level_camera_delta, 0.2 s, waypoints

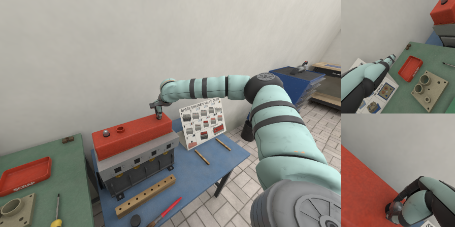R -42 380 536, 0 100 -1, -43 1 90, 8, tips 12 25 105, 13 56 106, 5 36 63. L -489 316 61, 0 100 -1, 36 -1 -93, 25, tips 46 -87 63, 22 -120 81, 4 -129 86. Base. Head -34 30. Camera 1423, 3 56 83, 100 -5 0

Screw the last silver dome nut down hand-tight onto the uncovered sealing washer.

R500499501501596499499t500500500i499496499m500500500 L501500500501499500499t500500500i500500500 B500501500
